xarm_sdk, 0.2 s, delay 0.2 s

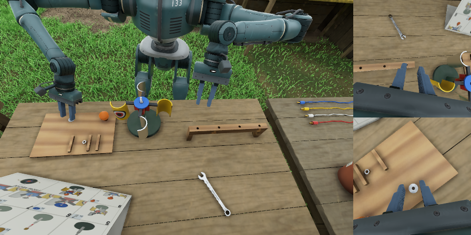R 487 -338 842, 46 -12 -88, -25 -97 0, 34. L 477 197 1035, 50 -4 -87, -9 -100 0, 26. Base. Camera 833 96 1462, -55 3 -84, -9 99 10
right.set_servo_cartesian([487.5, -338.3, 841.9, -180.0, -28.2, -14.4])
right.set_gripper_position(262)
left.set_servo_cartesian([476.8, 197.3, 1035.4, -179.9, -30.0, -5.2])
left.set_gripper_position(199)
base.move(0.0, 0.0, 0.0)

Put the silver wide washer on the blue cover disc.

right.set_servo_cartesian([487.8, -338.1, 838.8, -180.0, -28.2, -14.3])
left.set_servo_cartesian([476.7, 197.3, 1035.5, -179.9, -30.0, -5.2])
